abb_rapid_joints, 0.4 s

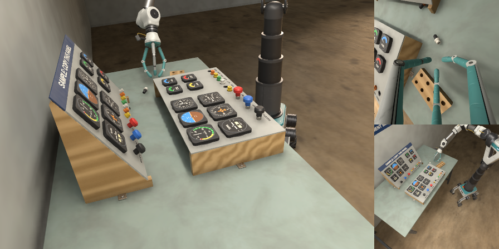R joints 35 83 -74 83 -57 20 -59, 532 -503 855, 54 21 -81, -70 -42 -58, 33, tips 0 -23 199, 20 11 200, -20 11 199. Torso joints 460. Base. Camera 1738 124 1392, -79 -32 -53, -33 94 -8
MoveAbsJ [35.3,82.9,-74.1,83.2,-57.1,20.4,-58.7], vmax, fine, tool0;
g_MoveTo 32.6;
Set_thumb [0.0,-22.6,199.5];
Set_index [20.0,11.1,199.8];
Set_middle [-19.6,11.5,199.4];
Set_torso [460.5];
Set_base [0.0,0.0,0.0];

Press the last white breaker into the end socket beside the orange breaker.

MoveAbsJ [2.0,79.0,-45.1,87.0,-17.5,6.1,-96.6], vmax, fine, tool0;
Set_index [20.3,11.5,199.9];
Set_middle [-19.2,11.0,199.8];
Set_base [0.1,0.0,0.0];
